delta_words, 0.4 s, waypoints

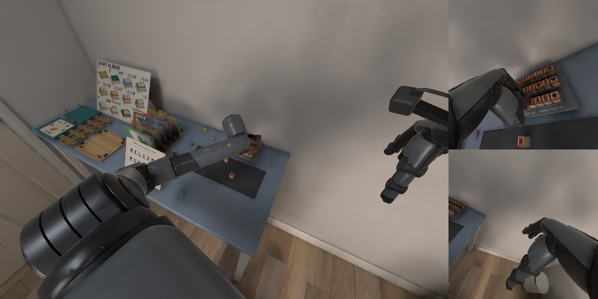R 294 239 181, 0 100 0, 65 0 76, 96, tips 17 -13 122, 29 106 123, 6 107 125, -18 107 121. L 65 567 573, 0 100 -1, -15 -1 -99, 0, tips 23 -43 81, 23 -47 124, 6 -44 75, -13 -40 67. Camera 622, 0 72 70, 100 0 0

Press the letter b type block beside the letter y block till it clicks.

R right 0 L left 1 down 14 near 3 tipaway 0t500499500i500499500m500500500r500500500
